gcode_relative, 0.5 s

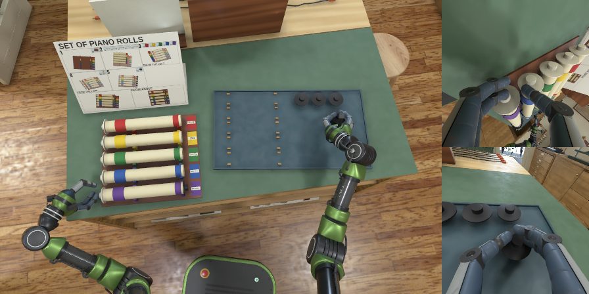R 822 -329 47, 84 -18 -51, -4 -96 28, 9, tips 0 -14 145, 12 5 145, -12 19 146. L 429 539 50, 54 -40 -75, 81 0 59, 18, tips 0 18 145, 12 -17 146, -12 -17 146. Base. Camera 290 58 1194, 29 4 -95, 11 -99 0

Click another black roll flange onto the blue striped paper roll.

T1 G91 G1 X-1.3 Y8.4 Z57.9 A1.3 B2.0 C-0.2 S0.0
T1 M100 (thumb) 0.0 -5.3 2.6
T1 M100 (index) 0.0 2.4 1.2
T1 M100 (middle) 0.0 1.2 0.4
T2 G91 G1 X0.0 Y0.4 Z0.0 A0.0 B0.0 C0.0 S18.0
